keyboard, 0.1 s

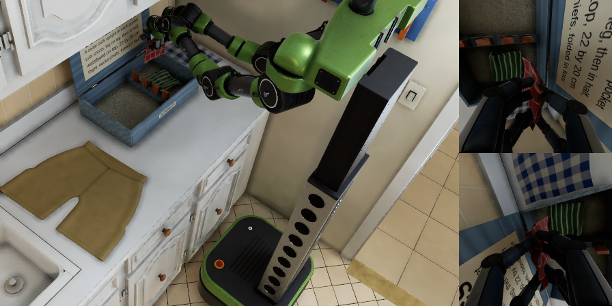R -80 1301 1681, -24 94 24, 66 34 -67, 2, tips 0 -10 143, 12 9 145, -12 11 146. L -126 1304 1624, -18 93 31, -70 -34 63, 0, tips 0 7 143, 12 -10 145, -12 -9 145. Base. Camera 1539, 12 77 63, 99 -15 0

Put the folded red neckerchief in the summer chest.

R> f12 x2 L> f12
